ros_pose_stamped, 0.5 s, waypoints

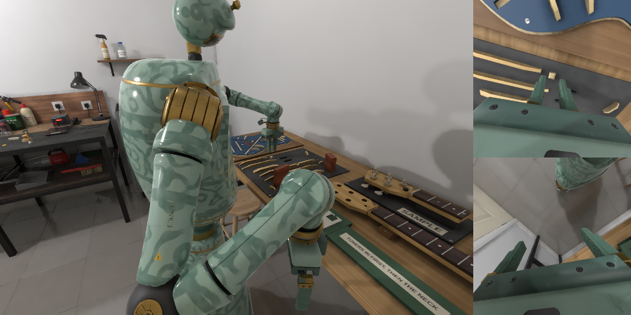R 242 -361 86, -1 1 -100, 18 98 1, 110. L 377 391 52, 0 0 -100, 92 38 0, 25. Base. Camera 101 -662 511, 7 90 -42, 99 -10 -4
right_pose: {position: {x: 0.2418, y: -0.3611, z: 0.0856}, orientation: {x: -0.089, y: -0.996, z: -0.003, w: 0.003}}
right_gripper: {position: 0.1100}
left_pose: {position: {x: 0.3766, y: 0.3907, z: 0.0519}, orientation: {x: -0.557, y: -0.831, z: -0.001, w: 0.002}}
left_gripper: {position: 0.0250}
base: {forward: 0.0000, left: 0.0000, turn_left: 0.000}

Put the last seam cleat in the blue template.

right_pose: {position: {x: 0.2416, y: -0.3610, z: 0.0856}, orientation: {x: -0.089, y: -0.996, z: -0.003, w: 0.003}}
left_pose: {position: {x: 0.3779, y: 0.3884, z: 0.0178}, orientation: {x: -0.571, y: -0.821, z: -0.001, w: 0.001}}
base: {forward: -0.0001, left: 0.0001, turn_left: 0.000}
